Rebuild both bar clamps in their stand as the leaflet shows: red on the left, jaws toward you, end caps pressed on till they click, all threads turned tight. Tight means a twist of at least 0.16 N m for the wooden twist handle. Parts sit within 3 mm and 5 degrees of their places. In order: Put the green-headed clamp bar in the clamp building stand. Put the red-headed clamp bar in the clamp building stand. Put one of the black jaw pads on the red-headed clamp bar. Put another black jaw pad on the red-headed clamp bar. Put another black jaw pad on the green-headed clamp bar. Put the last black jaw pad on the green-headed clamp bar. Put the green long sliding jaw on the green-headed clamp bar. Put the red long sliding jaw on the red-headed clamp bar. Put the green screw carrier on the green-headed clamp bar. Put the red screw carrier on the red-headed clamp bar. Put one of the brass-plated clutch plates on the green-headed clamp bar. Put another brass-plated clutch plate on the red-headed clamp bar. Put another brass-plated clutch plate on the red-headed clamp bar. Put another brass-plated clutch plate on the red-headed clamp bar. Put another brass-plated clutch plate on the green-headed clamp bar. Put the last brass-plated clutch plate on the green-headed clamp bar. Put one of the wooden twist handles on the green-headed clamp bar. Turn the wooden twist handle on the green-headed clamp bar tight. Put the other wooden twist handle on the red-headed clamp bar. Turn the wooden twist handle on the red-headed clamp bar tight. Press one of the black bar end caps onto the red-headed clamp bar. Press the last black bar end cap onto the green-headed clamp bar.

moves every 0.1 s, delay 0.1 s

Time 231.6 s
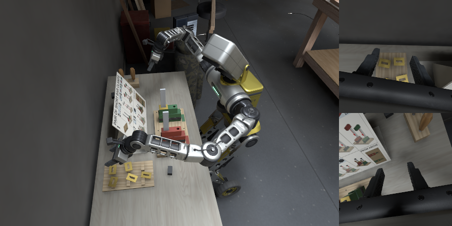C548 R469713541458591502505500600049e527688598 L431725385431572508511499599064e539701376

L493552492500501500500
L495551495
L497547497500501500500
L499538498
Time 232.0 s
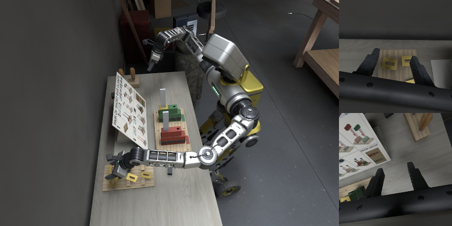C548 R469713541458591502505500600049e527688598 L428748381431572509513499599064e538712378

L499526499
L500514500
hold
hold
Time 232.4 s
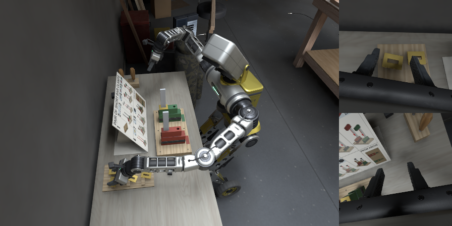C548 R469713541458591502505500600049e527688598 L428760381431572510514500599064e537717380

hold
hold
L501506500500499501500
L501512500
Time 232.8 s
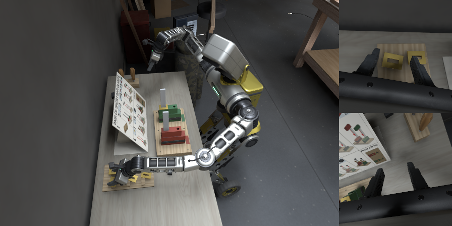C548 R469713541458591502505500600049e527688598 L428760381431572510513500599064e537717380

L501515500
L500514500
L500512500
L500511500
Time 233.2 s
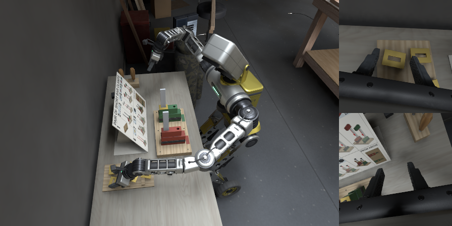C548 R469713541458591502505500600049e527688598 L428766380431572509513500599064e538720380

L500510500
L500508501
hold
L500501500
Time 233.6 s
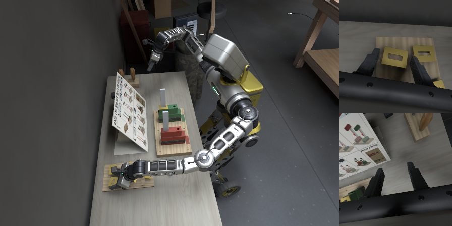C548 R469713541458591502505500600049e527688598 L428770381431572509513500599064e538722381

hold
hold
L500500500500499500460
L500500500499499500460
L500500500499500500460
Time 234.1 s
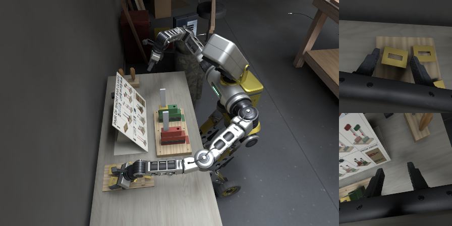C548 R469713541458591502505500600049e527688598 L428770381431572508512500599064e538722381

L500499500
L500499500501500500460
L500499500501500500490
L500499500500500500490
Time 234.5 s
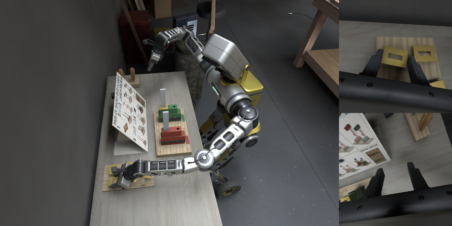C548 R469713541458591502505500600049e527688598 L428770380431572508512500599051e538722381

L500492500500500500490
L500483502500501500500
R500500500 L503471509500506500500
L506463517500512500500
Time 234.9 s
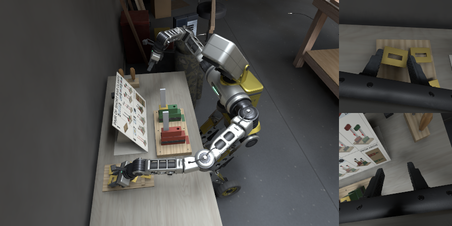C548 R469713541458591502505500600049e527688598 L428765381431572510514500599051e538721380

L511459523500517500500
L515460529500520500500
L519461532500521500500
L523463533500522500500
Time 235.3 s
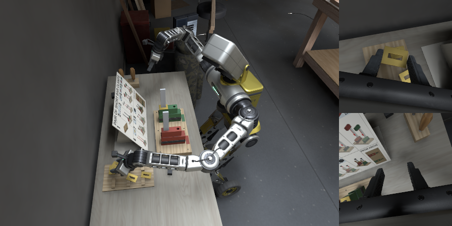C548 R469713541458591502505500600049e527688598 L434748392435572527538500592051e541715376

L527465533500523500500
L530467532500524499500
L533468531501524499500
L536469529501523500500
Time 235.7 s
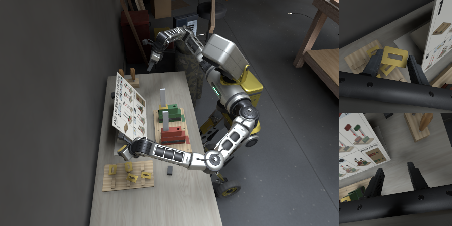C548 R469713541458591502505500600049e527688598 L446733406448572546567501574051e544710372

L538470527500523500500
L539471526500522499500
L540472525500522499500
L542472522500521499500
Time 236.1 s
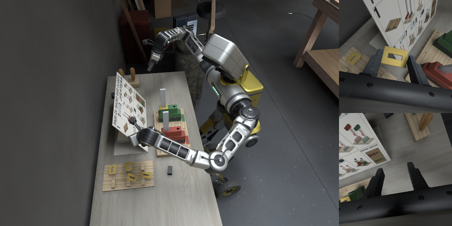C548 R469713541458591502505500600049e527688598 L462720418466572561587500548051e546707370

L543471520501520499500
L542472519501518500500
L540474517500516500500
L536478514500513499500
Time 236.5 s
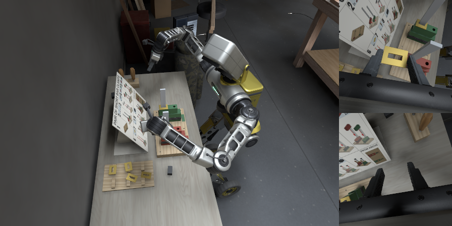C548 R469713541458591502505500600049e527688598 L480708426484572568598501522051e548704368

L528484511500509499500
L519490508501506499500
L509495504
L502499501
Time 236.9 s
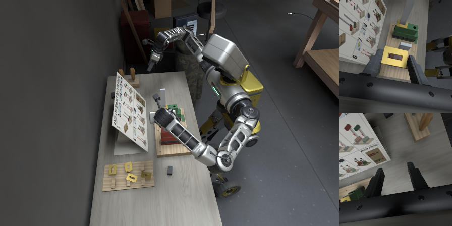C548 R469713541458591502505500600049e527688598 L491702430493572569599500510051e550702367

L500500500500500500500
hold
L500500501
L502500506
L505500512
L507500518500499500500
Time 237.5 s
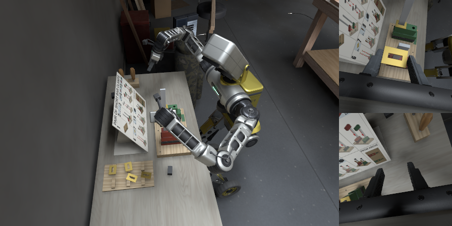C548 R469713541458591502505500600049e527688598 L492702431493572569599500510051e550702367

L508501521e500498500
L507503518500499501500e500498500
L505505511e501502499
L502505505e500502500
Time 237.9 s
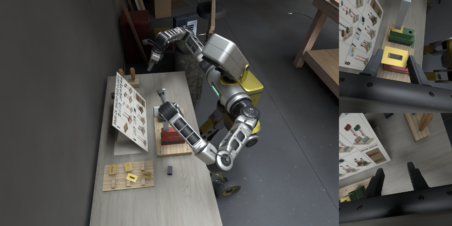C548 R469713541458591502505500600049e527688598 L495702439492572569599500511051e550701367

L500504501
L500504500
L500504500
L500504500
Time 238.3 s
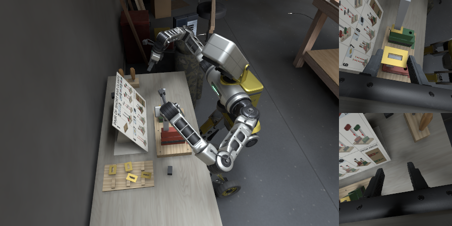C548 R469713541458591502505500600049e527687598 L495704440492572569599501511051e550702366

L500503500
L500502500
hold
hold
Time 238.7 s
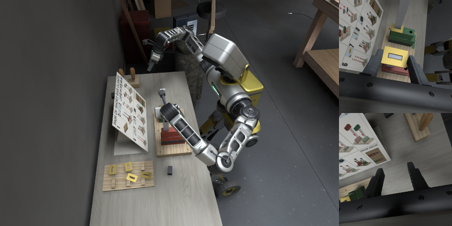C548 R469713541458591502505500600049e527687598 L495706440492572569599501511051e550703366

hold
L500508500
L500518500
L500532500
L500542500
